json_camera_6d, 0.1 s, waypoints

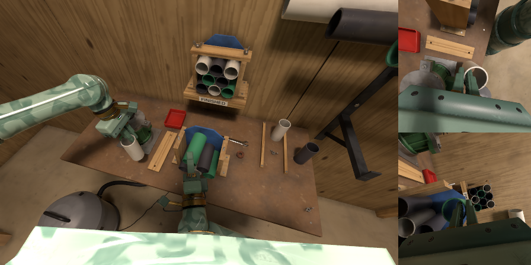R -30 79 530, -10 -85 52, 2 -52 -85, 9. L -238 18 580, 24 62 75, -28 78 -56, 6. Base. Head 3 54. Camera 663, 0 -59 -81
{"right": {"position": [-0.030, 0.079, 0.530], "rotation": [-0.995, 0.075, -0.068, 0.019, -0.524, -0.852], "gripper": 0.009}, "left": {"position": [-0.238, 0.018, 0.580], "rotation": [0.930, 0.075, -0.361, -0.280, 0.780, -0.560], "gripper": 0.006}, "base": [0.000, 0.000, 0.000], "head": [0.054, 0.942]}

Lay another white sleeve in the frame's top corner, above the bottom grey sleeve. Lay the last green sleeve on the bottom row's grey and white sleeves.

{"right": {"position": [-0.036, 0.088, 0.563], "rotation": [-0.984, 0.143, -0.106, 0.005, -0.576, -0.818], "gripper": 0.000}, "left": {"position": [-0.237, 0.018, 0.580], "rotation": [0.932, 0.079, -0.352, -0.280, 0.776, -0.565], "gripper": 0.000}, "base": [0.000, 0.001, 0.001], "head": [0.057, 0.944]}
